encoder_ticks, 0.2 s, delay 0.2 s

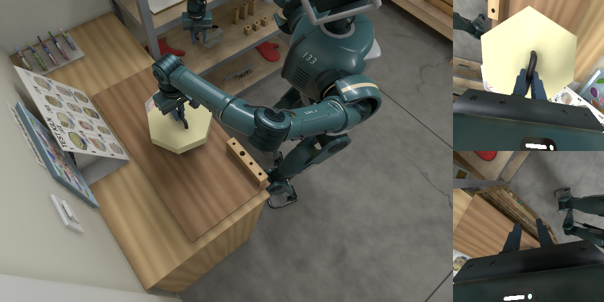R joints 96 71 -92 115 -87 92 -38, 400 -323 992, 0 0 -100, -99 14 0, 32. L joints 113 18 -106 72 -67 90 -12, 531 86 1084, -1 0 -100, 89 46 -1, 12. Torso joints 400. Base. Camera 509 635 1872, -11 -44 -89, -98 21 2
3141,2857,999,3354,1062,3099,1611,32,3333,2253,848,2870,1290,3070,1917,12,400,0,0,2048

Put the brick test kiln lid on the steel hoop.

3142,2858,999,3355,1062,3100,1612,32,3311,2072,862,2699,1305,3079,1950,0,400,0,0,2048
